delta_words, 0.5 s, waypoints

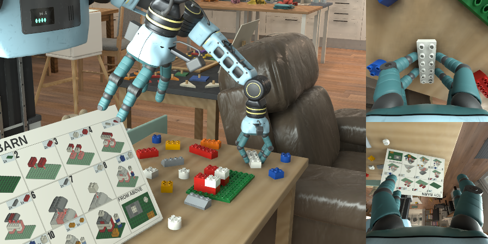R -82 245 899, -35 92 17, -43 0 -90, 112, tips 19 -66 131, 19 66 131, -19 66 131, -19 -66 131. L 224 608 1566, 0 100 1, -100 0 -2, 29, tips 18 22 131, 19 -23 131, -19 -23 131, -19 23 131. Base. Camera 626, 0 30 95, 100 -1 0

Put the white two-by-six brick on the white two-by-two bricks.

R right 0m500500500r500500500 L up 9 tipaway 0 close 19t500468483i500545472m500545471r500455471 B500500500
